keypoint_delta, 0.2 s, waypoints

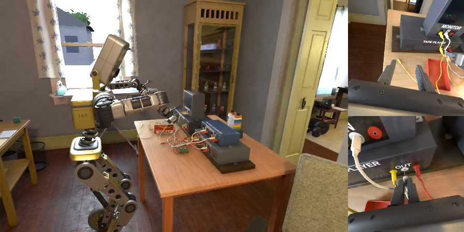R 58 547 1442, 65 73 21, 30 1 -95, 9. L -145 410 1677, 76 64 6, 8 0 -100, 47. Base. Camera 1409, 1 31 95, 100 -2 0

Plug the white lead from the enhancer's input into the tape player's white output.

R505500502503500488497500505
